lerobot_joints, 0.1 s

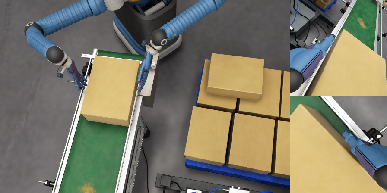R joints 129 103 -68 111 113 -95 148, 557 -639 891, 66 63 -41, -25 -34 -91, 31, tips 62 120 83, 27 161 111, 4 172 118, -19 162 112. L joints 139 3 -92 93 97 -34 120, 625 -455 894, -45 -82 -35, -84 25 49, 31, tips 62 -120 84, 27 -161 111, 4 -172 118, -18 -163 112. Torso joints 28. Camera 1377 -682 2343, -36 13 -92, 56 82 -10
{"right_j1.pos": 128.7, "right_j2.pos": 103.1, "right_j3.pos": -67.9, "right_j4.pos": 111.3, "right_j5.pos": 113.2, "right_j6.pos": -94.6, "right_j7.pos": 148.1, "right_grip.pos": 27, "right_thumb_x.pos": 62.2, "right_thumb_y.pos": 120.4, "right_thumb_z.pos": 83.5, "right_index_x.pos": 26.9, "right_index_y.pos": 160.8, "right_index_z.pos": 111.1, "right_middle_x.pos": 4.2, "right_middle_y.pos": 172.5, "right_middle_z.pos": 117.9, "right_ring_x.pos": -18.5, "right_ring_y.pos": 162.2, "right_ring_z.pos": 112.3, "left_j1.pos": 139.5, "left_j2.pos": 2.8, "left_j3.pos": -91.8, "left_j4.pos": 93.0, "left_j5.pos": 96.9, "left_j6.pos": -34.3, "left_j7.pos": 120.3, "left_grip.pos": 27, "left_thumb_x.pos": 61.9, "left_thumb_y.pos": -120.4, "left_thumb_z.pos": 83.7, "left_index_x.pos": 27.0, "left_index_y.pos": -160.8, "left_index_z.pos": 110.9, "left_middle_x.pos": 4.5, "left_middle_y.pos": -172.4, "left_middle_z.pos": 117.5, "left_ring_x.pos": -18.4, "left_ring_y.pos": -162.8, "left_ring_z.pos": 112.4, "t1.pos": 27.9}

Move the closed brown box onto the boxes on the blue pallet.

{"right_j1.pos": 128.5, "right_j2.pos": 103.0, "right_j3.pos": -68.1, "right_j4.pos": 111.2, "right_j5.pos": 113.0, "right_j6.pos": -94.3, "right_j7.pos": 148.0, "right_grip.pos": 27, "right_thumb_x.pos": 62.3, "right_thumb_y.pos": 120.5, "right_thumb_z.pos": 83.5, "right_index_x.pos": 27.4, "right_index_y.pos": 160.7, "right_index_z.pos": 110.6, "right_middle_x.pos": 4.3, "right_middle_y.pos": 171.9, "right_middle_z.pos": 118.3, "right_ring_x.pos": -18.6, "right_ring_y.pos": 162.2, "right_ring_z.pos": 112.3, "left_j1.pos": 141.3, "left_j2.pos": 0.8, "left_j3.pos": -95.4, "left_j4.pos": 93.6, "left_j5.pos": 92.4, "left_j6.pos": -32.1, "left_j7.pos": 133.0, "left_grip.pos": 27, "left_thumb_x.pos": 61.9, "left_thumb_y.pos": -120.5, "left_thumb_z.pos": 83.7, "left_index_x.pos": 27.2, "left_index_y.pos": -160.3, "left_index_z.pos": 111.4, "left_middle_x.pos": 4.2, "left_middle_y.pos": -171.7, "left_middle_z.pos": 118.0, "left_ring_x.pos": -18.8, "left_ring_y.pos": -162.6, "left_ring_z.pos": 112.6, "t1.pos": 27.6}
